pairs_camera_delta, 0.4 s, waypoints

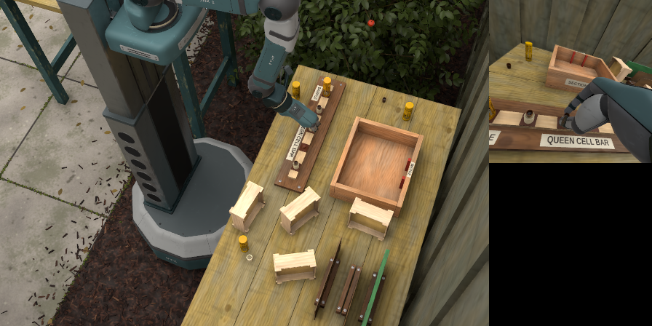R 205 -122 1886, 33 21 92, 71 59 -39, 1, tips 16 35 124, 16 58 126, 7 44 71. Camera 1662, -8 -48 -87

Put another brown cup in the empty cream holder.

position x=-1 y=+2 z=+0 rotation rx=+2.7 ry=+3.9 rz=+1.9 grip=-1 thumb thumb_x=+1 thumb_y=+3 thumb_z=-1 index index_x=+1 index_y=-2 index_z=+0 middle middle_x=+0 middle_y=+0 middle_z=+0
